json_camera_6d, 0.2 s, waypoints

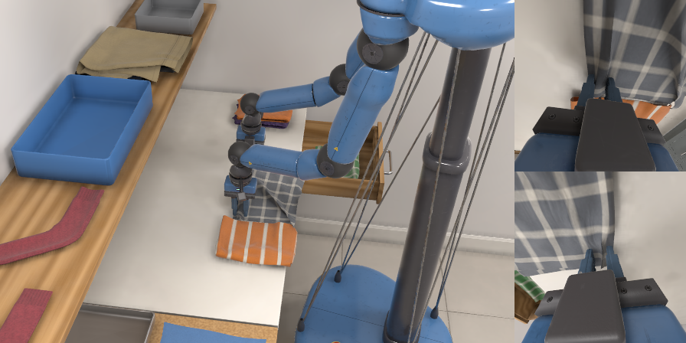R -23 -46 2186, -2 79 62, -99 -10 9, 24. L -53 124 1967, -2 79 61, 99 10 -10, 23. Base. Camera 2083, 2 -79 -62
{"right": {"position": [-0.023, -0.046, 2.186], "rotation": [-0.132, 0.611, -0.780, -0.991, -0.097, 0.092], "gripper": 0.024}, "left": {"position": [-0.053, 0.124, 1.967], "rotation": [0.135, -0.607, 0.783, 0.991, 0.097, -0.096], "gripper": 0.023}, "base": [0.000, 0.000, 0.000]}

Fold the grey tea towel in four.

{"right": {"position": [-0.026, -0.045, 2.187], "rotation": [-0.132, 0.611, -0.781, -0.991, -0.097, 0.092], "gripper": 0.021}, "left": {"position": [-0.056, 0.125, 1.968], "rotation": [0.135, -0.608, 0.782, 0.991, 0.097, -0.095], "gripper": 0.018}, "base": [0.000, 0.000, 0.000]}
